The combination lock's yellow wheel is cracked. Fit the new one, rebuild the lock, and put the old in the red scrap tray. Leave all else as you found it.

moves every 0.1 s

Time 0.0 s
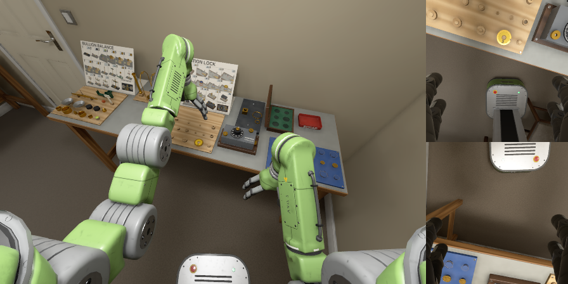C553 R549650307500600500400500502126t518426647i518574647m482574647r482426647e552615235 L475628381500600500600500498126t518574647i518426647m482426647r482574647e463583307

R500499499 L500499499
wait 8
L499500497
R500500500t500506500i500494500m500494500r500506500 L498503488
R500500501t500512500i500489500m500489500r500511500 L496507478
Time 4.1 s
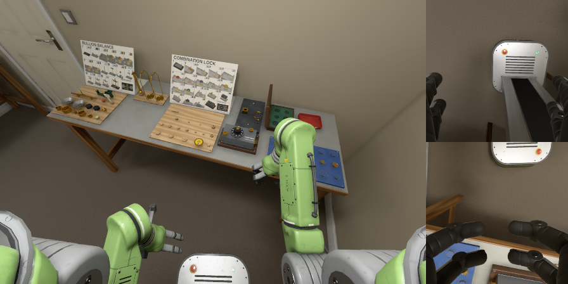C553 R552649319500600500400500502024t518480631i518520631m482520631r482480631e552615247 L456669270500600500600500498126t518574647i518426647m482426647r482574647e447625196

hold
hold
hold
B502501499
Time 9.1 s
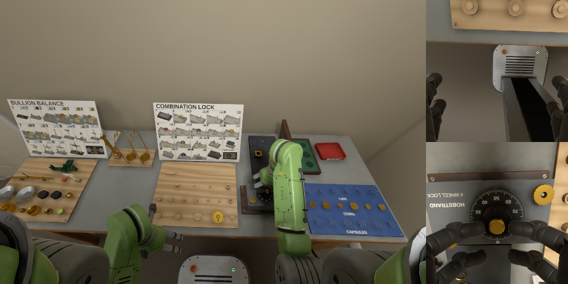C553 R557675322501600500400501503024t518480631i518520631m482520631r482480631e552629247 L456669270500600500600500498126t518574647i518426647m482426647r482574647e447624196

R500506499
hold
Rt500499500
hold
Rt500503500i500498500m500497500r500503500
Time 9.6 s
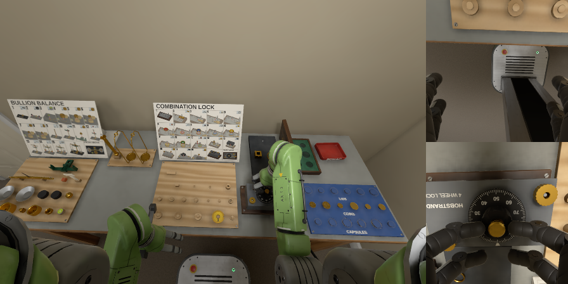C553 R557676322501600500400501503023t518480630i518520630m482520631r482480631e552630247 L456669270500600500600500498126t518574647i518426647m482426647r482574647e447624196

R500500499t500505501i500496501m500495500r500505500
R500499499500500501500m500495500r500505500
Rt500503500i500495500m500495500r500505500
R500500500t500498500i500499500m500495500r500505500
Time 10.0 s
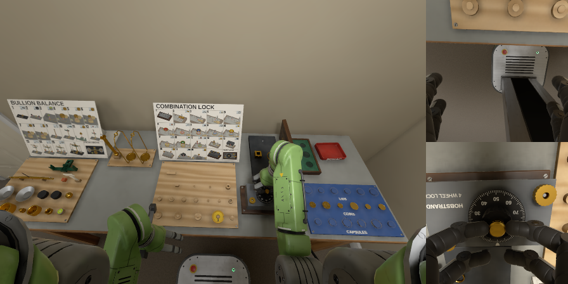C553 R557676322500600500400500503016t518485631i518516631m482515631r482485631e552630247 L456669270500600500600500498126t518574647i518426647m482426647r482574647e447623196

Rm500495500r500505500
Rm500495500r500505500
Rm500495500r500505500
Rm500495500r500505500
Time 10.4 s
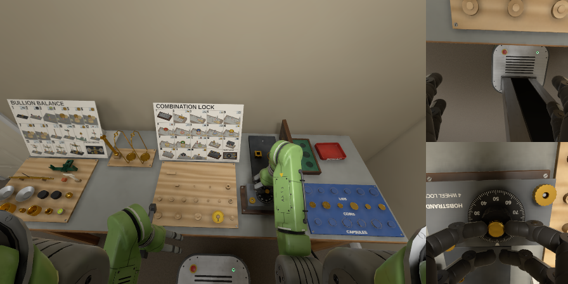C553 R557676322500600500400500503017t518483631i518516631m482509631r482491631e552630247 L456669270500600500600500498126t518574647i518426647m482426647r482574647e447624196

Rt500505498i500494497m500495497r500505497
Rt500515492i500480488m500483487r500517487
Rt500522486i500471478m500474476r500526476
Rt500522484i500469475m500472474r500528474
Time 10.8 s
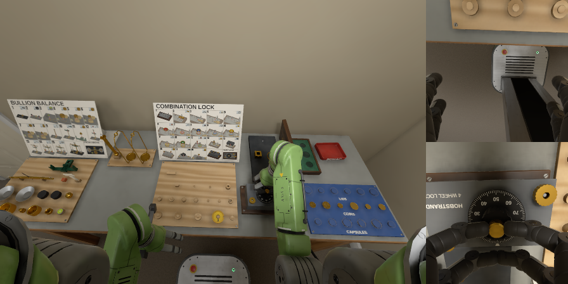C553 R557676322500600500400500503013t518486630i518514630m482506629r482494629e552630247 L456669270500600500600500498126t518574647i518426647m482426647r482574647e447623196

Rt500522484i500467474m500471474r500529474
hold
Rt500522483i500467473
R500497500
R500494500
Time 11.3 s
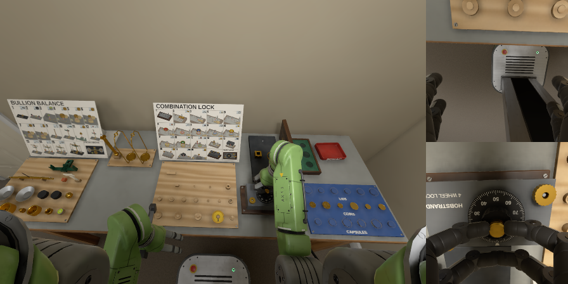C553 R557676322500600500400500503012t518487630i518514631m482505628r482495628e552630247 L456669270500600500600500498126t518574647i518426647m482426647r482574647e447623196

R500493500
R500493500
R500495499
R500497499
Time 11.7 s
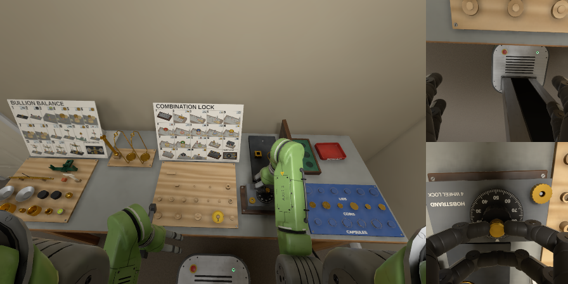C553 R557673322500600500400500503012t518487631i518514631m482505629r482495628e552629247 L456669270500600500600500498126t518574647i518426647m482426647r482574647e447623196

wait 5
R500500500
hold
hold
hold
R499498500
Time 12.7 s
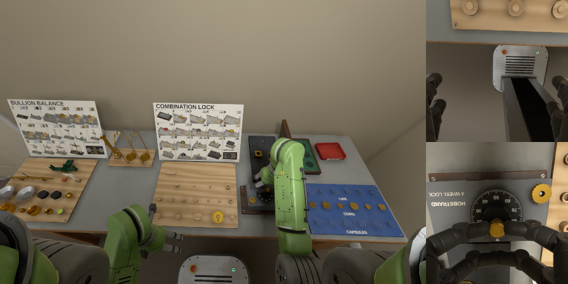C553 R557673322500600500400500503012t518487631i518514631m482505629r482495628e552629247 L456669270500600500600500498126t518574647i518426647m482426647r482574647e447624196

R496494503
R490491508
R480498516
R471509523
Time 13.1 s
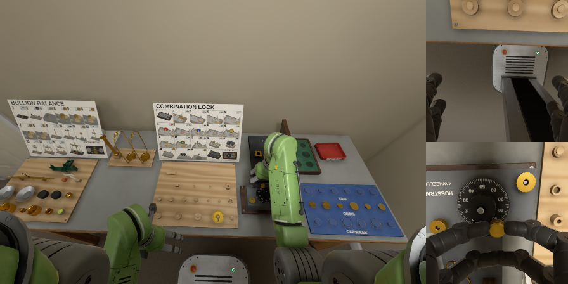C553 R550672327500600500400500503012t518487631i518514631m482505629r482495628e552628251 L456669270500600500600500498126t518574647i518426647m482426647r482574647e447623196

R466515527
R465518528
R466522526e491505524 Le500499500
R468525524
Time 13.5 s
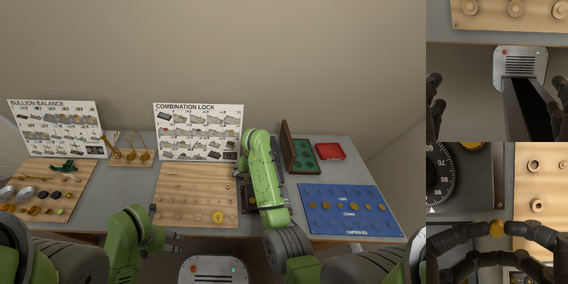C553 R536681338501600499400501503012t518487631i518514631m482505629r482495628e548631262 L456669270500600500600500498126t518574647i518426647m482426647r482574647e447624195

R471529522
R473532521
R479531516
R486528510
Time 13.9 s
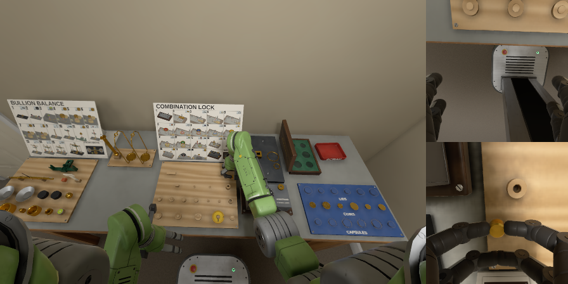C553 R525694346501600499400501503012t518487631i518514631m482505629r482495628e544633272 L456669270500600500600500498126t518574647i518426647m482426647r482574647e447623195

R494519504
R499510501
R501504499
hold
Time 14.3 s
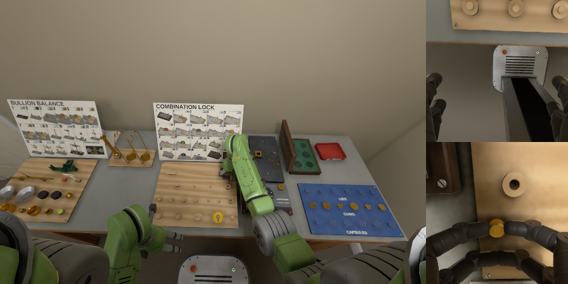C553 R524698347500600500400500503012t518487631i518514631m482505629r482495628e544634273 L456669270500600500600500498126t518574647i518426647m482426647r482574647e447623196

hold
hold
R500504500
R500507499t500517488i500473480m500477482r500523482
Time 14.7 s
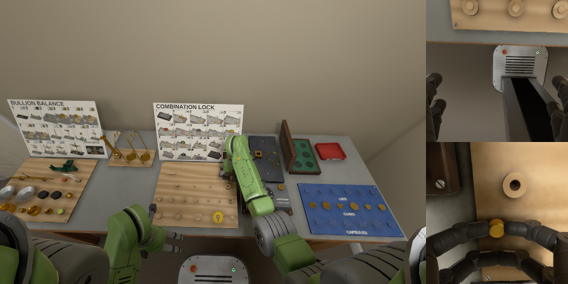C553 R524700347500600500400500503012t518487631i518514631m482505629r482495628e544635273 L456669270500600500600500498126t518574647i518426647m482426647r482574647e447623196

R500506499t500506497i500489495m500491495r500509495
R501503499t500499500i500500501m500499500r500501500
Rt500499500i500501500m500501500r500499500
Rt500498499i500502500m500501499r500499499
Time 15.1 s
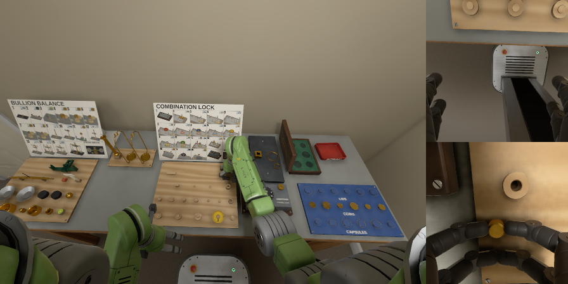C553 R524700348500600500400500503014t518485631i518515631m482507630r482494630e544635273 L456670270500600500600500498126t518574647i518426647m482426647r482574647e447624196

Rt500498500i500503500m500502499r500498499
R500502499t500495500i500506501m500506500r500494500
Rt500491501i500511501m500512501r500487501
Rt500491501i500512500m500511501
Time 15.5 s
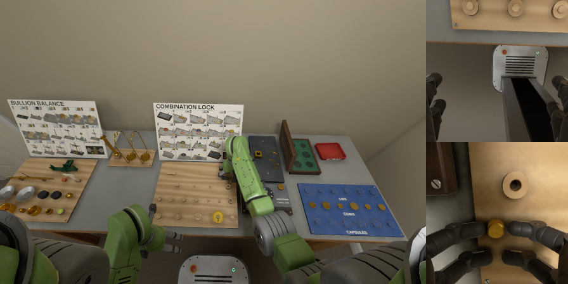C553 R524700347500600500400500503026t518479630i518521630m482515630r482485630e544635273 L456669270500600500600500498126t518574647i518426647m482426647r482574647e447623196

Ri500511501m500508501r500492501
hold
R501496499
R501488499t500498501i500504501m500503500r500498500
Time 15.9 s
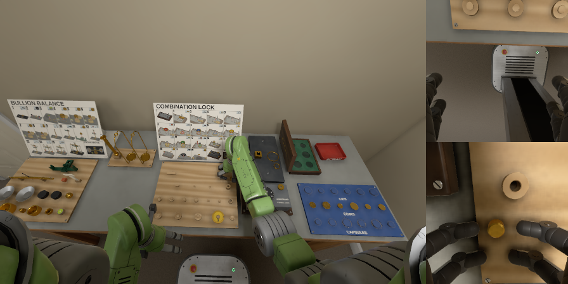C553 R524699347500600500400500503039t518474631i518529631m482520630r482480630e544635273 L456669270500600500600500498126t518574647i518426647m482426647r482574647e447623196

R504478496i500501500m500504500r500496500
R510470490t500502500i500496500
R517466484i500494500
R523465479
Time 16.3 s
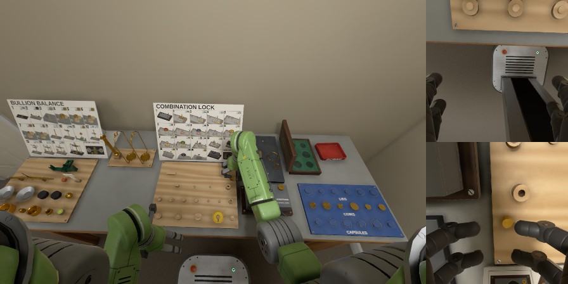C553 R529686343499600501400499503034t518475631i518526631m482524630r482476630e546633268 L456670270500600500600500498126t518574647i518426647m482426647r482574647e448623195

R527468474
R529472472
R531475471
R532477470
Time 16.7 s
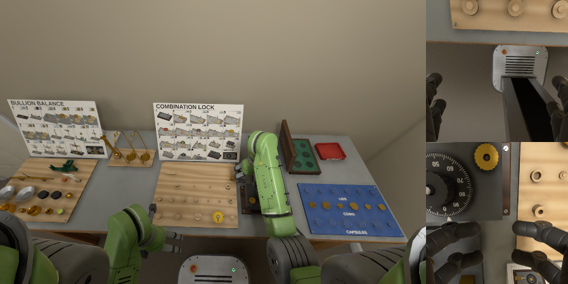C553 R540676333499600501400499503033t518476631i518524631m482524630r482476630e550631257 L456669270500600500600500498126t518574647i518426647m482426647r482574647e447623196

R532482469
R532489469
R528495474
R521498481
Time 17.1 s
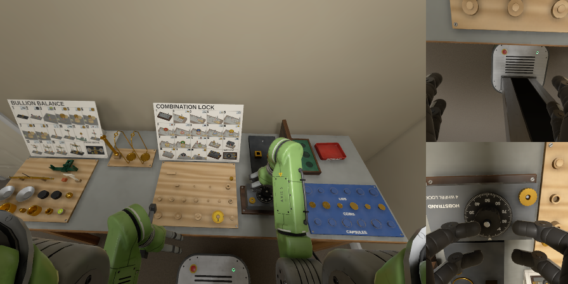C553 R554670319499600501400499503033t518476631i518524631m482524630r482476630e552628246 L456669270500600500600500498126t518574647i518426647m482426647r482574647e447624196

R512499488
R505499495499500499500
hold
hold
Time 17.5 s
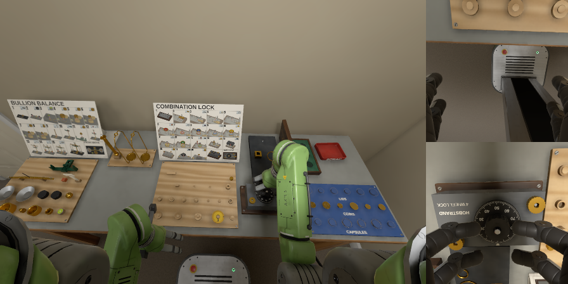C553 R557670317500600500400500503033t518476631i518524631m482524630r482476630e552628243 L456669270500600500600500498126t518574647i518426647m482426647r482574647e447623196

R500501500
R500503500
R500506501
R500514500
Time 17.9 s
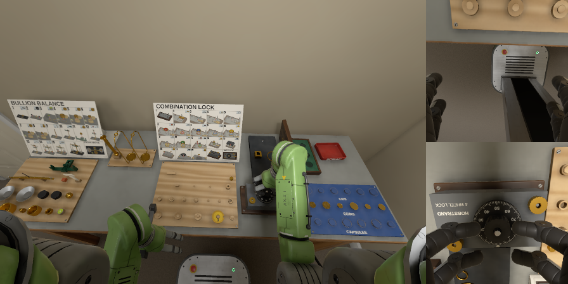C553 R557671318500600500400500503033t518476631i518524631m482524630r482476630e552628243 L456669270500600500600500498126t518574647i518426647m482426647r482574647e447623196

R500521500e500506497
R500521500
R500516499t500502500i500497500m500497500r500502500
R500508500t500508500i500495500m500492500r500508500
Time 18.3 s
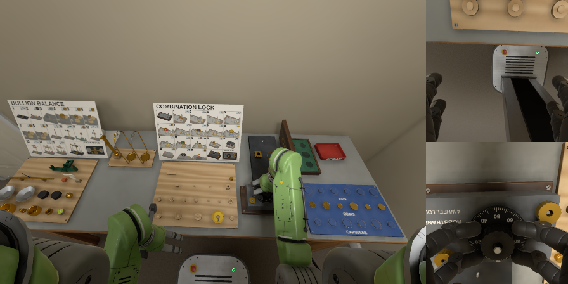C553 R557680317500600500400500503030t518477631i518523631m482523630r482477630e552631242 L456670270500600500600500498126t518574647i518426647m482426647r482574647e447624196

R500503500t500510500i500495500m500495500r500510500
Rt500503500i500495500m500495500r500505500
Rt500498500i500495500m500495500r500504500
Rt500496500i500499500m500499500r500501500
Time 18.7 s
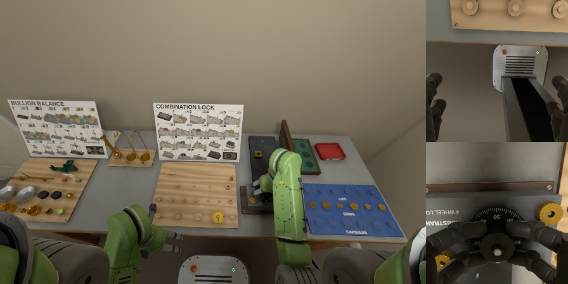C553 R557680318500600500400500503020t518482631i518518631m482517631r482484631e552632242 L456670270500600500600500498126t518574647i518426647m482426647r482574647e447624196

Rt500500498i500497498m500497498r500504498
Rt500503498i500495497m500495497r500507497
Rt500504498i500493496m500493496r500508496
hold
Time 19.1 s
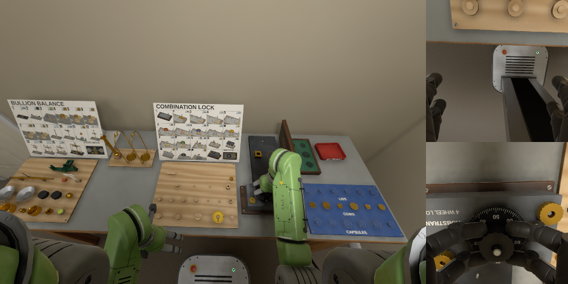C553 R557681317500600500400500503019t518483629i518517630m482516630r482484630e552632242 L456670270500600500600500498126t518574647i518426647m482426647r482574647e447624196

R500498500t500501499i500495497m500497498r500506497
R500492500
R500485500
R500480500t500501500
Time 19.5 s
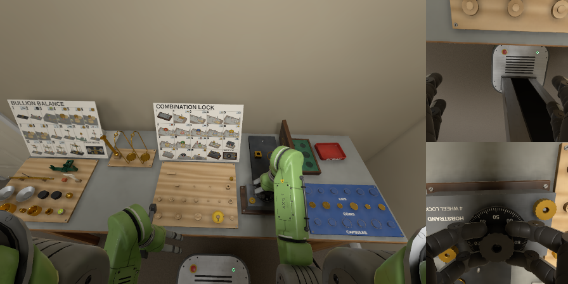C553 R557676318500600500400500503019t518483629i518517630m482516630r482484630e552630242 L456670270500600500600500498126t518574647i518426647m482426647r482574647e447624196

R498477501i500495498
R488479510
R477487521
R468500530
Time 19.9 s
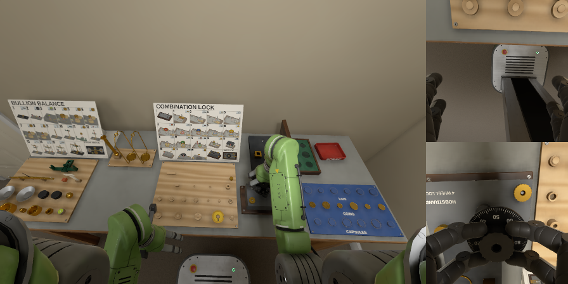C553 R550669324500600500400500503019t518483629i518517630m482516630r482484630e552627248 L456670270500600500600500498126t518574647i518426647m482426647r482574647e447624196

R464511535m500496498
R462518536t500502499i500494497m500495498r500507497
R462521535i500493497
R463523533t500503499m500494497r500508496
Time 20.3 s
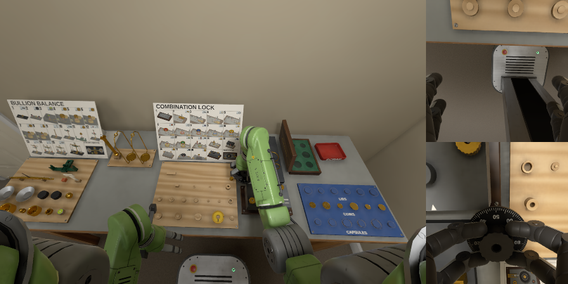C553 R534677338501600499400501503019t518483629i518517630m482515630r482484630e548630263 L456670270500600500600500498126t518574647i518426647m482426647r482574647e447624195

R464525532
R465528532
R467530530i500493496
R473530525
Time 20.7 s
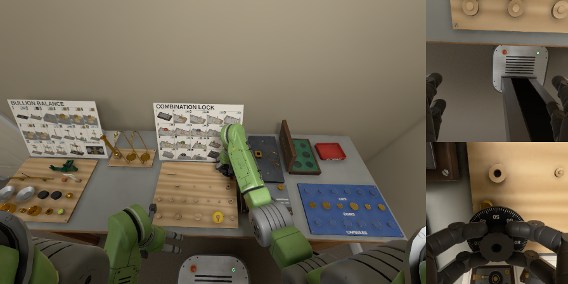C553 R519690352501600499400501503018t519483630i518517630m482515630r482484630e541631277 L456670270500600500600500498126t518574647i518426647m482426647r482574647e447623195

R481528518
R490520509
R498511501
R501504498
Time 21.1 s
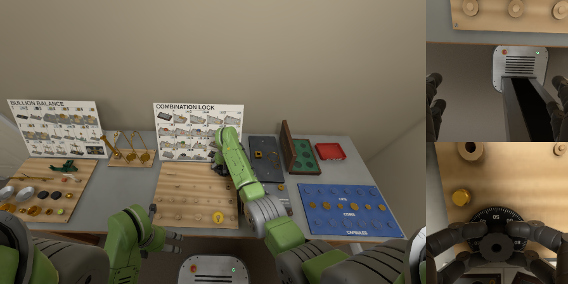C553 R515697355501600499400501503018t519483630i518517630m482515630r482484630e539631282 L456670270500600500600500498126t518574647i518426647m482426647r482574647e448623195

Rt500502499i500495497m500496498r500507497
Rt500501499i500496498m500497498r500506497
hold
R500500500i500497498m500498499r500504498
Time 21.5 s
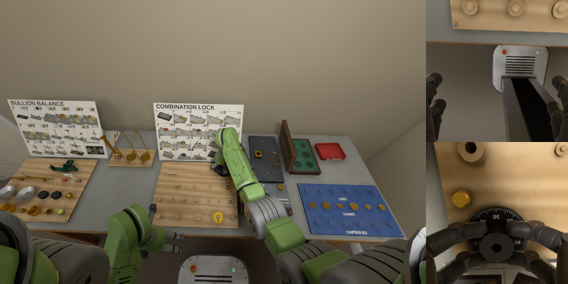C553 R515698355500600500400500503018t519483629i518517630m482515630r482484630e539631282 L456670270500600500600500498126t518574647i518426647m482426647r482574647e448624195

R500501500t500501500i500499500m500499500r500502500
R500501499t500499500i500501500m500501500r500499500
Rt500498500r500498500
Rt500497500i500502500m500502500r500497500
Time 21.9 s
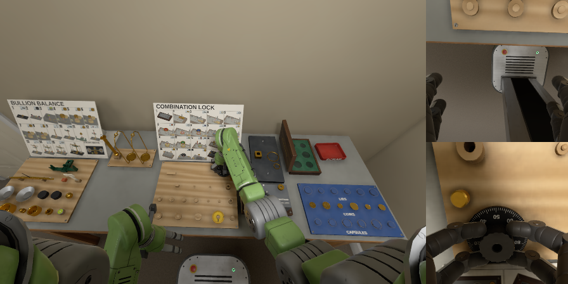C553 R515698356500600500400500503021t519481629i518518630m482516630r482483630e539632282 L456670270500600500600500498126t518574647i518426647m482426647r482574647e448624196

R501500499t500497500i500503500m500503500r500497500
Rt500496500i500505500m500505500r500496500
Ri500503500r500495500
Rt500498501i500502500m500503500
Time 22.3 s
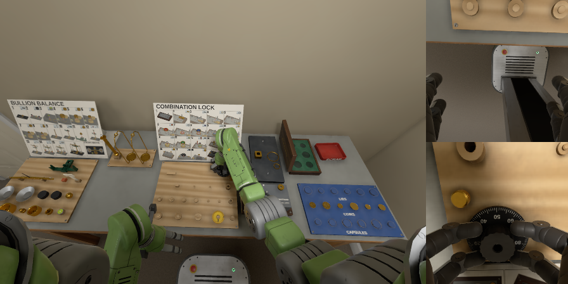C553 R515698355500600500400500503029t519478629i518522630m482521630r482479630e539632282 L456670270500600500600500498126t518574647i518426647m482426647r482574647e448624195

Rm500502501
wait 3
R500498499
R501496498500501500500t500499500i500502500m500502500r500499500
R501488498500508500500
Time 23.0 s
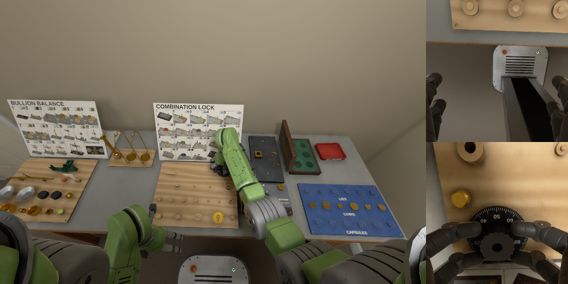C553 R515698355500600500400500503030t519477630i518523630m482522631r482477630e539632282 L456670270500600500600500498126t518574647i518426647m482426647r482574647e447624195

R503480495500517500500r500499500
R510474485500525500500
R519472473500531500500
R524473465499533500500
